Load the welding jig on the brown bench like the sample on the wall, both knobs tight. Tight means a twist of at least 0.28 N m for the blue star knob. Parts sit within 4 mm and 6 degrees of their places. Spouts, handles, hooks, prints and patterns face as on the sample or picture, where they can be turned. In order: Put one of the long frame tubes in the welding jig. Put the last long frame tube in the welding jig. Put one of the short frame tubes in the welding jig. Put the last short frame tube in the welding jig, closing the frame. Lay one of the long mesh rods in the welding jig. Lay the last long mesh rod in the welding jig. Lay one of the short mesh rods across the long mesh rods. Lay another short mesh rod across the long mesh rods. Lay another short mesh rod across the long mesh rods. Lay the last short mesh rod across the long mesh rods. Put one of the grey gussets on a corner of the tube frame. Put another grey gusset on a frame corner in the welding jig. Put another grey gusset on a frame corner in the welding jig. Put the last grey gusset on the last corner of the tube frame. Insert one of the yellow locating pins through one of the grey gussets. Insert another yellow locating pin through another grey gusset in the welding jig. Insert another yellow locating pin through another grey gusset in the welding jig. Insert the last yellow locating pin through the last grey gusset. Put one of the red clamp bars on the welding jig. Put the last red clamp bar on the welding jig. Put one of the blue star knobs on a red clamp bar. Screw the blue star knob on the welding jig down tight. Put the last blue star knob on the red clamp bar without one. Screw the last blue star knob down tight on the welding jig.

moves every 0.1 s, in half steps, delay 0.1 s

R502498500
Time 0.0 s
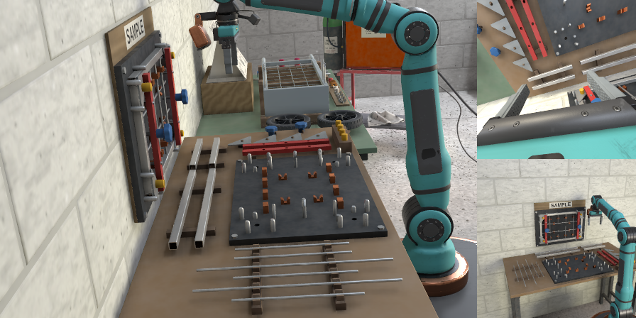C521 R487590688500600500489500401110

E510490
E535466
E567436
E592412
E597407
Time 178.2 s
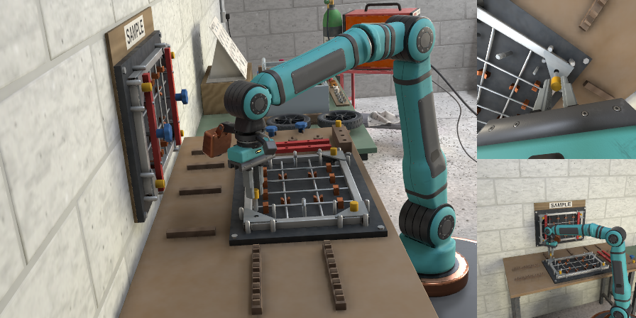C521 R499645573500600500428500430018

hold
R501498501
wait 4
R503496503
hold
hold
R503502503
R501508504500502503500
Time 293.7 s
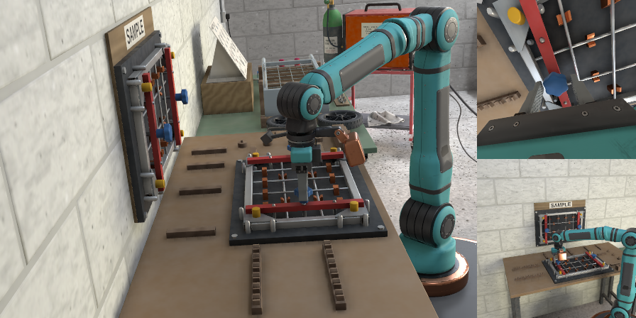C521 R529649579500600500512500599042

R502496504500500500490
R502496504500500500490
R502496504500500500490
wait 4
R502496504500544500500
R502496504500590500500
R503498504500628500500
R503498503500640500500
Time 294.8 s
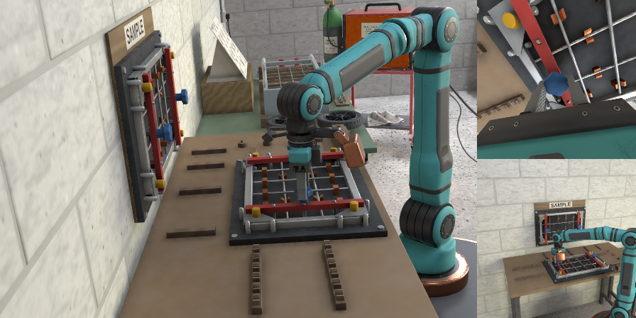C521 R529649579500600500530500595039

R504498503500642500500
R503498503500642500500
R503498503499642502500
R503498504499642502500
R503498503499642502500
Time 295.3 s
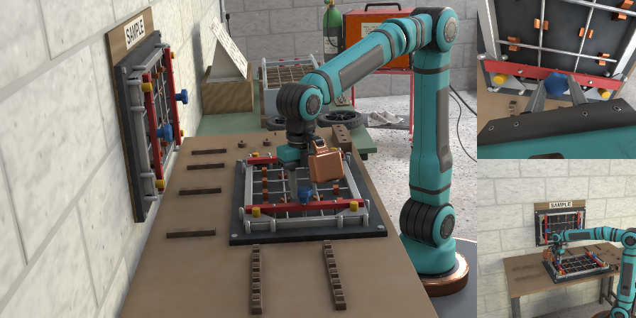C521 R529649578500600500596500527039

R504498504500642502500
R504498503500644502500
R503498503501644502500
R504498502501644502500
R504498504501642501500
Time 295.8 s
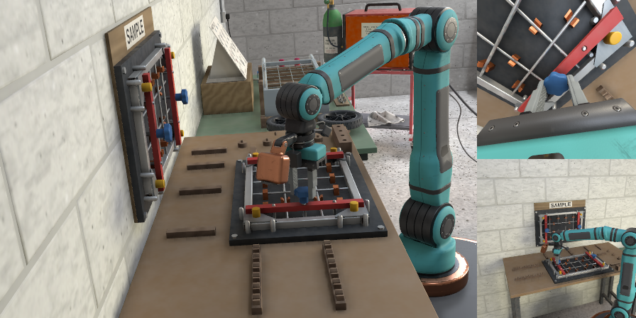C521 R528649578500600500574500433039

R503498502502642501500
R503498503502642501500
R503498503502642500500
R504498502502642500500
R505498503500642500500
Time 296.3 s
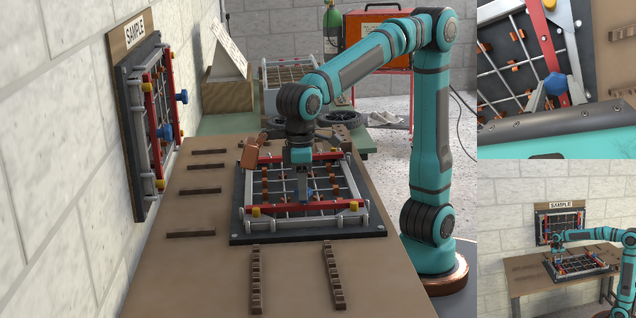C521 R528649579500600500483500401039

R503498503500644500500
R504498502500644500500
R503498503500642500500
R503498502500642500500
R503498503500640500500
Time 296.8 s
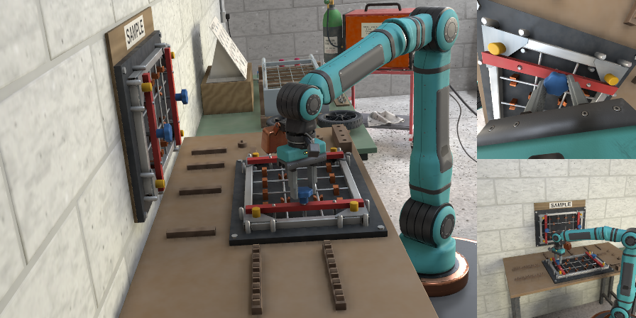C521 R529649579500600500407500462039

R504498503500642500500
R502498502500634500500
R502498502500596500500
R503496503500552500500
hold
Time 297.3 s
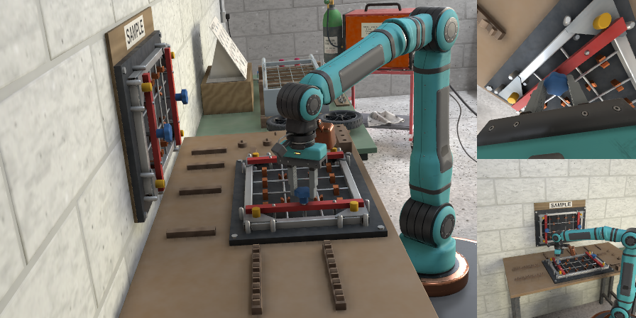C521 R529649579500600500416500554039

hold
hold
hold
R502496503500500500514
hold
hold
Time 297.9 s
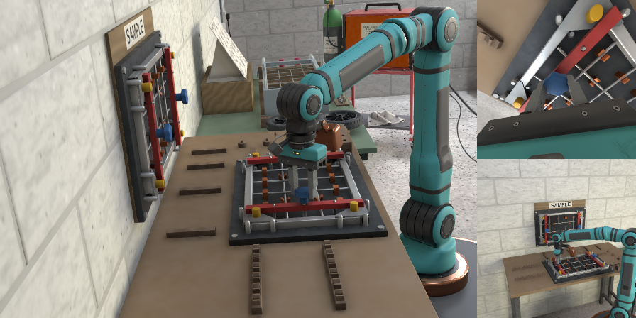C521 R529649579500600500420500560043

R501498502
hold
hold
hold
R503498500500456500500
R501498502500410500500
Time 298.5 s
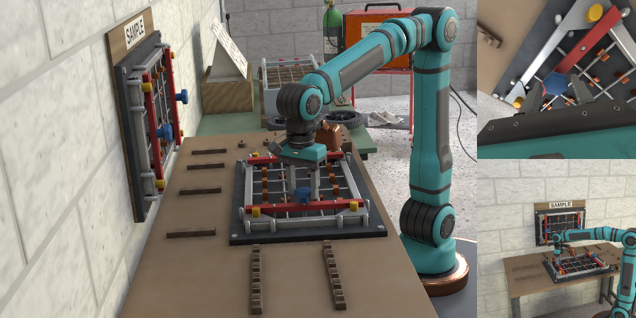C521 R529649579500600500420500560053

R501498502500372500500
R501496502500362500500
R502496499500360500500
R502496500500360500500
R502498500500358500500
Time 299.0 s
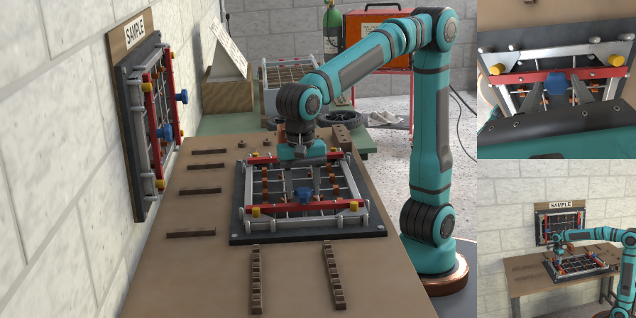C521 R529649579500600500403500477053

R502498501500358500500
R502498501500358500500
R503496500500360500500
R504496502500360500500
R503496503498360501500
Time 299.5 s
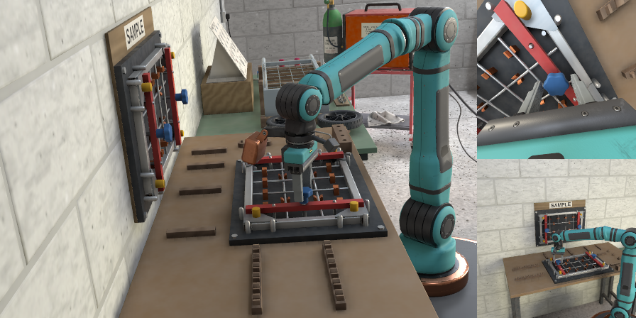C521 R529649579500600501468501405053

R502498501498358500500
R502498502498358500500
R502498500500360500500
R504498501500360500500
R503496502500360500500
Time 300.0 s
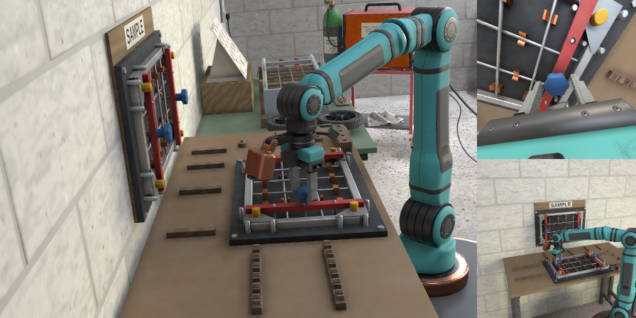C521 R529649579500600501563501422053

R503498503500358500500
R502498503499358498500
R503498501501358497500
R502498502502360498500
R502496502500360500500
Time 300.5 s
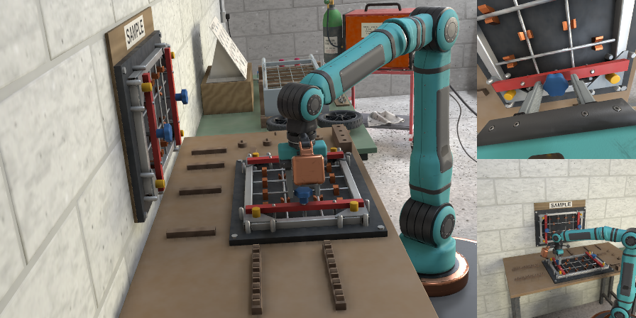C521 R529649579500600501599500512053

R502496502500360500500
R501496503501360498500
R502498501501360498500
R501498501501366499500
R502498503500404500500
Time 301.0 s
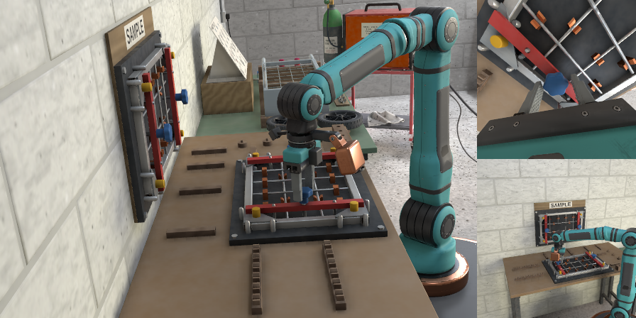C521 R529649579500600501544500590053

R503498503500446500500
R502498502
hold
hold
hold
R502496502500502500460
